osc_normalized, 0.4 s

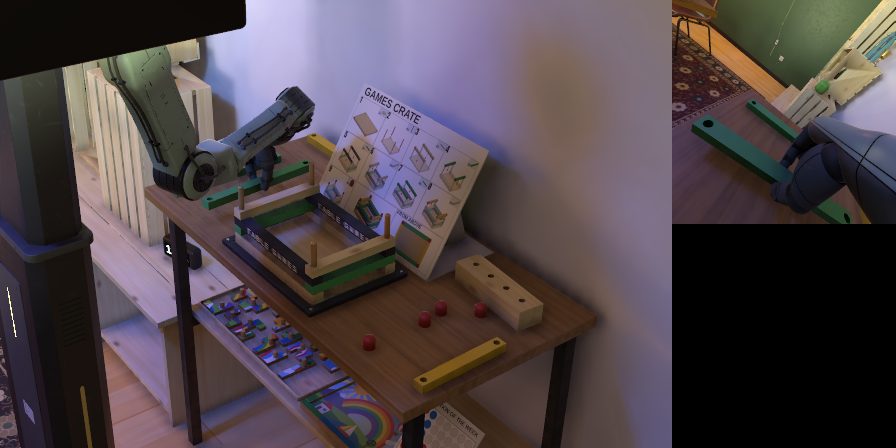R 531 257 60, 1 0 -100, -1 100 0, 9, tips 19 37 148, 21 76 150, 8 54 76, -13 51 68. Base. Camera -658 -1615 1289, 51 68 -52, 80 -60 0

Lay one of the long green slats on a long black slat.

[0.000, 0.001, 0.066, 0.000, 0.000, 0.000, 1.00, 0.000, 0.000, 0.000, 0.000, 0.000, 0.000, 0.000, 0.000, 0.000, 0.000, 0.000, 0.000, 0.000, 0.000, 0.000]
